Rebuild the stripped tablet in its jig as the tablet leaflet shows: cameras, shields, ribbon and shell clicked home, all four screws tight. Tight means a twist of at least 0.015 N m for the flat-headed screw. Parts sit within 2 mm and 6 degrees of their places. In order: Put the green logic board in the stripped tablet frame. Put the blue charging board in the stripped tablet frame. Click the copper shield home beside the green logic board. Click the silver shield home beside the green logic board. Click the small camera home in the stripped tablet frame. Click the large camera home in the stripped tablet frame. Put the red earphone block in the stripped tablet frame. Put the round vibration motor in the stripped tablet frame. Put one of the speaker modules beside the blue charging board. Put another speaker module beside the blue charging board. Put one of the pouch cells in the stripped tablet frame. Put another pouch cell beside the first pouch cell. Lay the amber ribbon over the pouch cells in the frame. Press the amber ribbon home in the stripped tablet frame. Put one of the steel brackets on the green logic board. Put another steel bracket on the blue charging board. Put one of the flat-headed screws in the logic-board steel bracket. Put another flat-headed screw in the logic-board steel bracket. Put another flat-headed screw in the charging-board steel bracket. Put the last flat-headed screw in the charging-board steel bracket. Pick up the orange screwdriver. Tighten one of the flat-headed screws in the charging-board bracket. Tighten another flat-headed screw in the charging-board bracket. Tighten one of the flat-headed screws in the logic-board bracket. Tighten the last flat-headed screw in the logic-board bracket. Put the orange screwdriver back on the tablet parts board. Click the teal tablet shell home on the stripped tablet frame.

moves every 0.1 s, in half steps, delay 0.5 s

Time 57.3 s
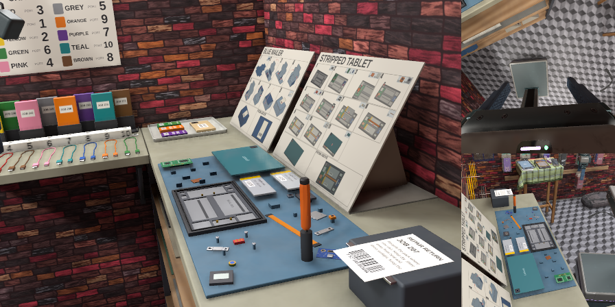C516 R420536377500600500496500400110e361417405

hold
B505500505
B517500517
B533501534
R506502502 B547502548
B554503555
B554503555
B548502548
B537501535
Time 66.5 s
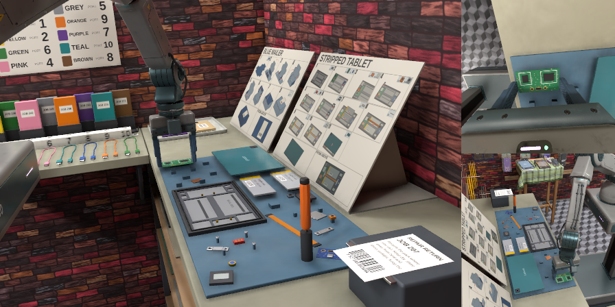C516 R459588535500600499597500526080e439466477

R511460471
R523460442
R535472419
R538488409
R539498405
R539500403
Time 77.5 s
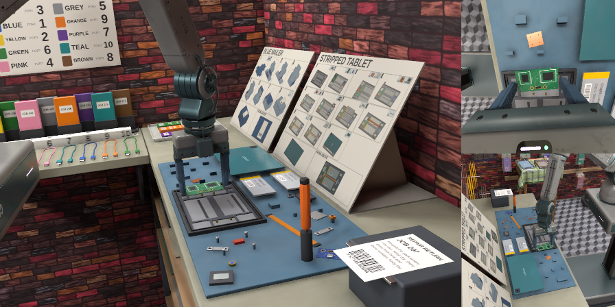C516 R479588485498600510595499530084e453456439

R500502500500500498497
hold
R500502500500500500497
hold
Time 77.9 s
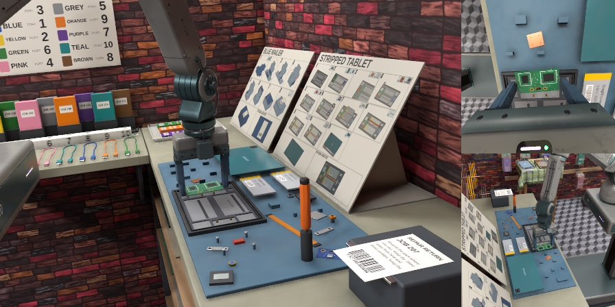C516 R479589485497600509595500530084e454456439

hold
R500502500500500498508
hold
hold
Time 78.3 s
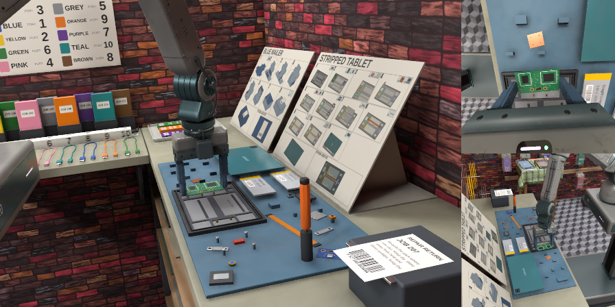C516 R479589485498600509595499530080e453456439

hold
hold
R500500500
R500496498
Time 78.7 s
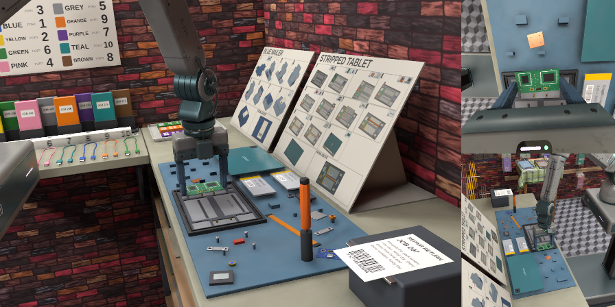C516 R479589485498600509595499530080e453456439

R503492492494504499500
R507490487488506499500
R509492487488506497500
R507496487490506497500
R505500488492504499500
R503504492496502500500
hold
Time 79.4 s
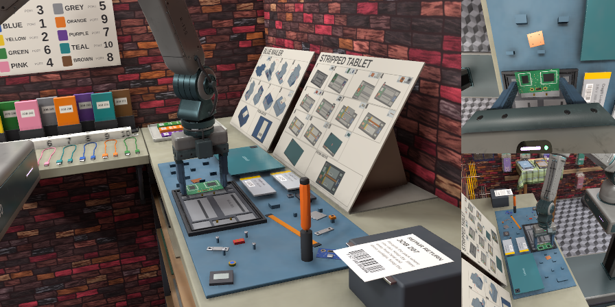C516 R479588484498600508596499529080e453455440

hold
hold
R500504502
R500506500500502500500
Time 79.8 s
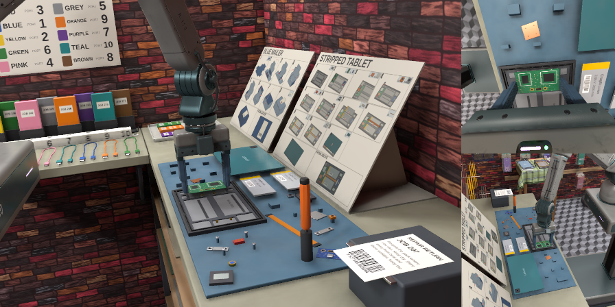C516 R481587481500600500597500525080e451454443

R500506500
hold
hold
hold
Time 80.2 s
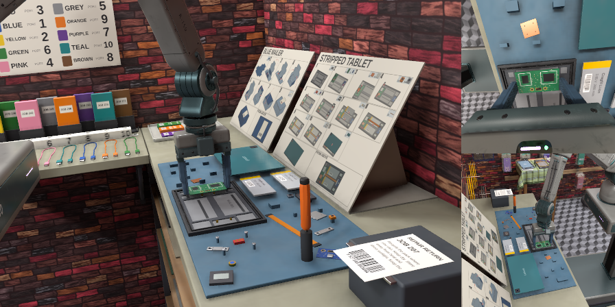C516 R481588481500600500597500525080e451454444

R500500500500500500506
R500502500
hold
R500502500500500500510
R500502500500500500504
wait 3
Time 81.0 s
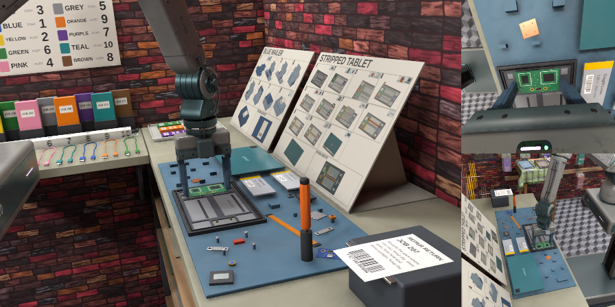C516 R481589481500600500597500524079e451455444

hold
R500486500
R502470496
R514452479498506500500
R528446458496514500500
R544462438494518499500
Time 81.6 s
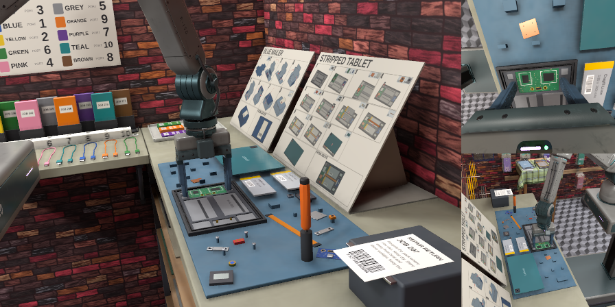C516 R481589481500600500597500524083e451455444

R553482422494518499466
R560496415494518499500
R560500415494518499500
R560500415494518499500
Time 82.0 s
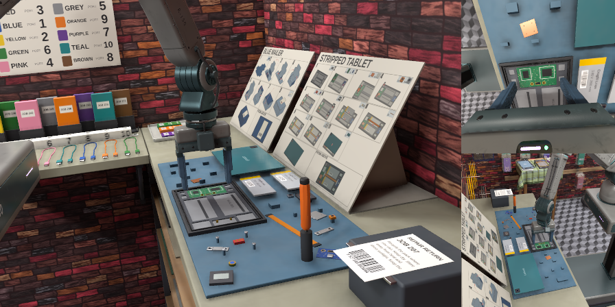C516 R483582478500600499598500521083e448450439

R562500415494520499500
R560500415494520499500
R560500415496518500500
R560500415494518499500
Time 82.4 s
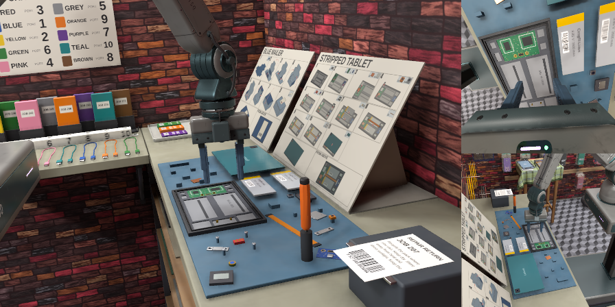C516 R493578464500600495600500510049e450449433

R560500415494518499500
R560500417494520499500
R560500415494520501500
R560502415494518501500
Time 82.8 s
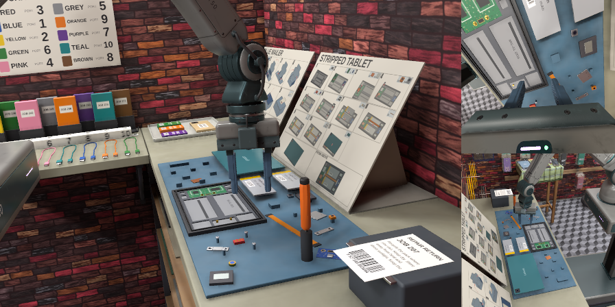C516 R507578444499600491600501494049e454454423

R558506419496518500500
R546518434496516500500
R535528451496514500500
R518532478496508500500
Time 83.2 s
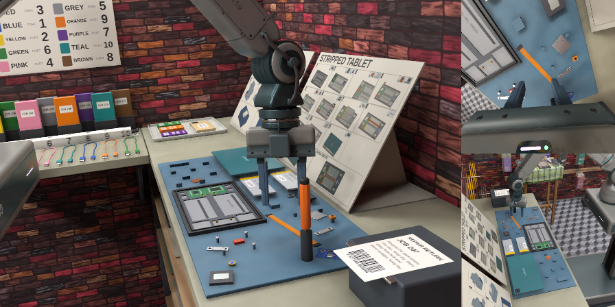C516 R520578426497599487598500480049e459460416

R505524492498506500500
R500512500
R500504500
hold
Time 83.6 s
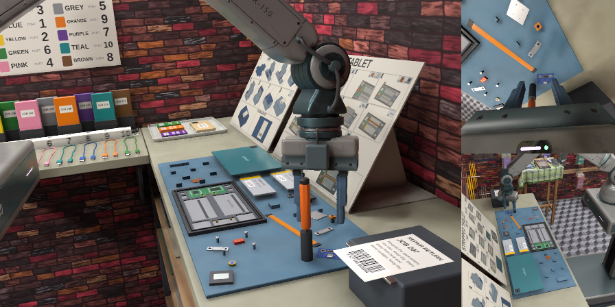C516 R529580411495599485595500469049e463467412

hold
R498512498500496500500
R497522494500494502500
R497524494
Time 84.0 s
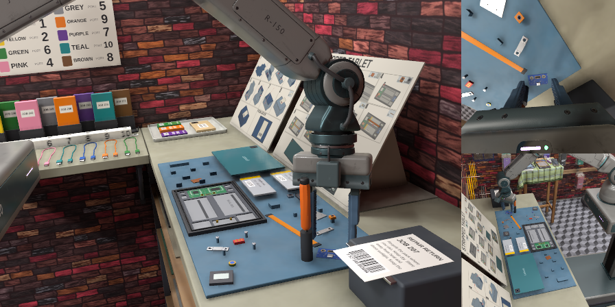C516 R532585408494598484594500465049e465473411

R500518498500498500500
R500512500
hold
hold
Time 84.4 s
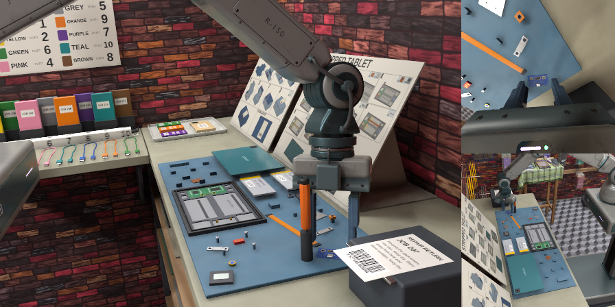C516 R531587408494598484594500466049e466473411

hold
hold
R500502500
hold
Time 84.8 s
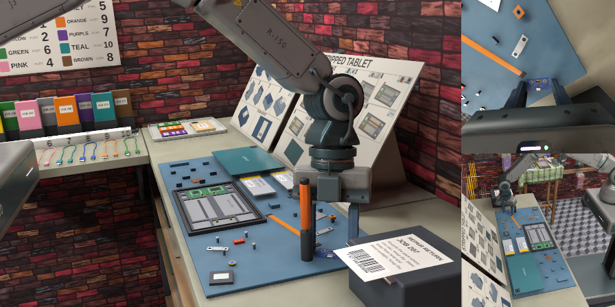C516 R531590407494598483595501468049e467476411

hold
R500502500500500500497
hold
R500502500500500500497
hold
R500502500500500500497
hold
R500502500500500500497
hold
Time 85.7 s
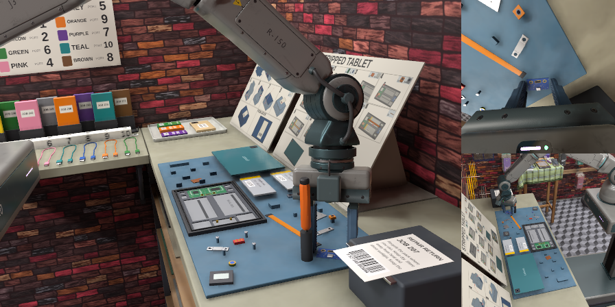C516 R531590407494598483595500468043e467476411

hold
R500490504500500500508
R499478512
R491468537500492500500
R477470558500482500500
R456478564500476500500
R436490559500474500500
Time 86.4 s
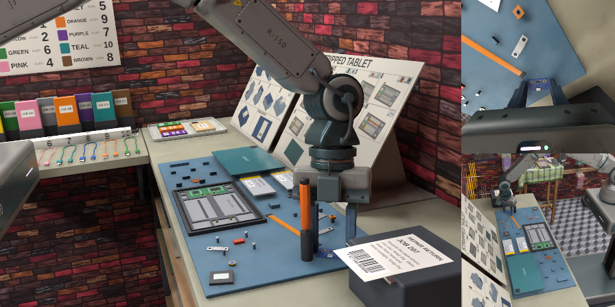C516 R531590408494598484595501468042e466475411

R425496553500472502500
R421500553500472502500
R421500551500472500500
R421500551500472500500
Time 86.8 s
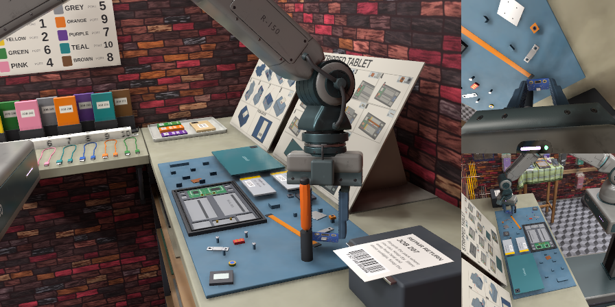C516 R528584416496598483597500476042e463467416

R421498549500472502500
R423500547500472502500
R434504542500474500500
R447508535502480500500
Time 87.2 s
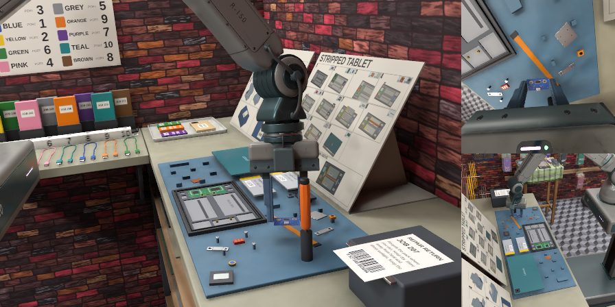C516 R513583428499598482600500496042e457457422

R466512521502486500500
R485514509500492500500
R496510502
hold
